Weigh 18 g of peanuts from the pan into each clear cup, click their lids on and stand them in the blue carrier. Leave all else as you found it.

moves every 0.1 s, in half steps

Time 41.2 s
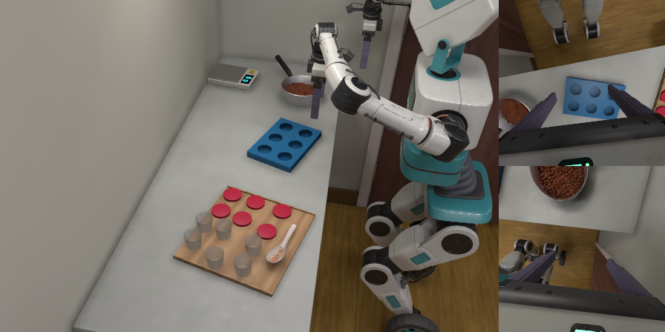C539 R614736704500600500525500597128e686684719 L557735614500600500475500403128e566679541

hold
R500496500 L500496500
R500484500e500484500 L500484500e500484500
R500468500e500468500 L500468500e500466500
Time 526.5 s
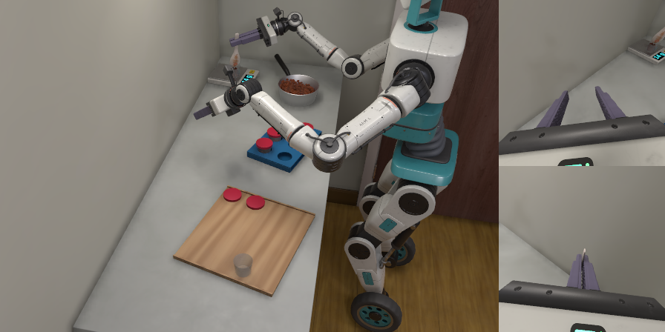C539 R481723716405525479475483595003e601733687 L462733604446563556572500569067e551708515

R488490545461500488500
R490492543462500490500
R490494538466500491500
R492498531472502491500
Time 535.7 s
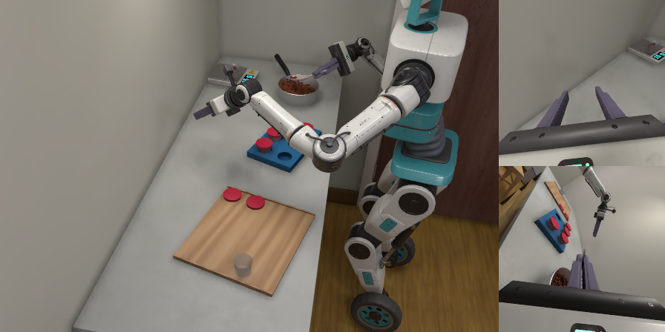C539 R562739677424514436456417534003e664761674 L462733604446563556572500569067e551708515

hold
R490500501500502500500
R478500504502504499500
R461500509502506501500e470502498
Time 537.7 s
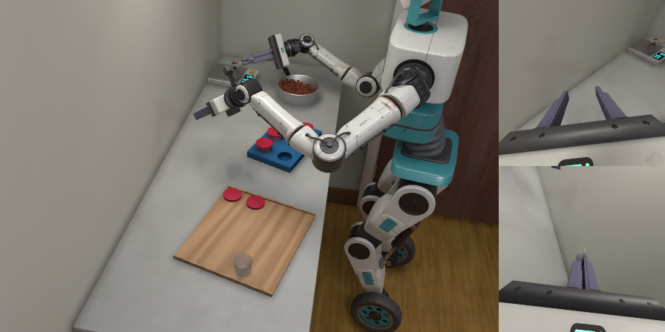C539 R493736698406515471471419552003e615748678 L462733604446563556572500569067e551708515

R486478529462500478500
R486476529465502479500
R485472527465500481500
R484472532465500481500
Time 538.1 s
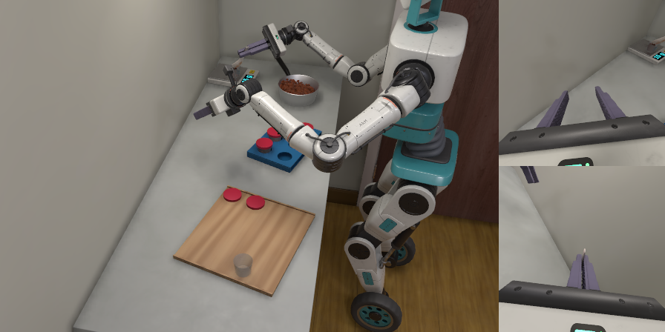C539 R489730705409522465459446573003e607740686 L462733604446563556572500569067e551708515

R483472534465500481500
R481474535467500480500
R479476535467500480500
R480482537465502481500
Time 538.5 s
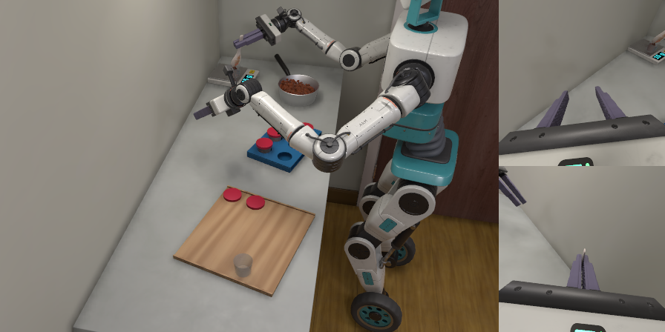C539 R485724712413525458452474584003e600728695 L462733604446563556572500569067e551708515

R480486539465502481500
R480488539470502482500
R482490532472500483500
R486496525475500486500
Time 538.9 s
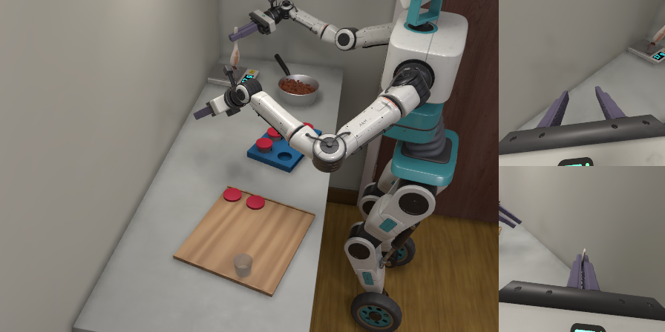C539 R481721720416526453451499587003e595711706 L462733604446563556572500569067e551708515

R490500517482502489500
R493502510487502491500
R497502505493500496500e504420536
hold
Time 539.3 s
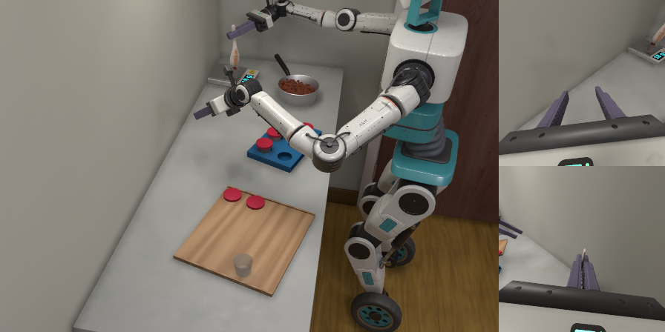C539 R479721723417525449451514586003e595695713 L462733604446563556572500569067e551708515

hold
R499502498499500498500
hold
hold
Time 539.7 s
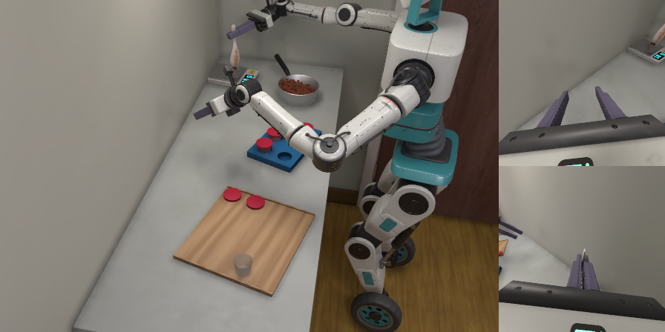C539 R479721723418526450452515586003e595693714 L462733604446563556572500569067e551708515

R500492500502500501500e495536483
R501482498
R507480494507502502500
R511476482512500507500
